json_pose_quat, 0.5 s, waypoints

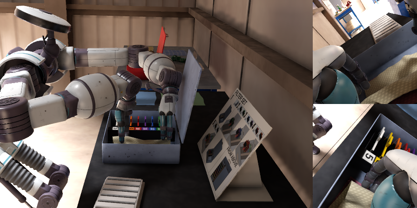R 516 -331 917, 0 -27 -96, -1 96 -27, 58, tips 21 19 153, 30 97 155, 6 97 154. L 693 -313 923, -1 -17 -98, 1 98 -17, 30, tips 21 -33 153, 30 -83 155, 6 -83 154. Base. Camera 593 -1654 1535, 4 94 -34, 100 -3 3
{"right": {"position": [0.516, -0.331, 0.917], "rotation": [0.003, 0.004, -0.991, 0.136], "gripper": 0.058, "thumb": [0.021, 0.019, 0.153], "index": [0.030, 0.097, 0.155], "middle": [0.006, 0.097, 0.154]}, "left": {"position": [0.693, -0.313, 0.923], "rotation": [0.003, -0.006, -0.996, 0.087], "gripper": 0.030, "thumb": [0.021, -0.033, 0.153], "index": [0.030, -0.083, 0.155], "middle": [0.006, -0.083, 0.154]}, "base": [0.000, 0.000, 0.000]}

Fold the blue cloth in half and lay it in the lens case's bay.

{"right": {"position": [0.515, -0.315, 0.937], "rotation": [0.003, 0.004, -0.992, 0.130], "gripper": 0.060, "thumb": [0.021, 0.017, 0.153], "index": [0.030, 0.098, 0.155]}, "left": {"position": [0.692, -0.304, 0.939], "rotation": [0.003, -0.007, -0.997, 0.081], "gripper": 0.036, "thumb": [0.021, -0.030, 0.153], "index": [0.030, -0.086, 0.155], "middle": [0.006, -0.086, 0.154]}}
